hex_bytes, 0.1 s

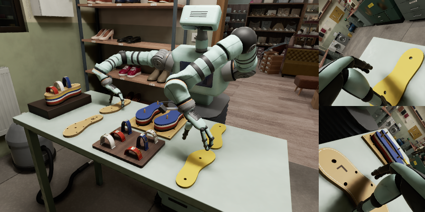R -233 444 1052, -1 100 -4, 88 -1 -48, 80, tips 13 -7 104, 17 86 105, 3 86 105. L 139 383 582, 5 100 5, -77 1 64, 81, tips 13 8 104, 18 -86 105, 4 -86 106. Base. Camera 473, 1 40 92, 100 -3 0

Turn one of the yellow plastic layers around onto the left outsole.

8008008008008008000158008008008008008008008008008197DE8C87FD80D793000800800800800800800800800800800800800
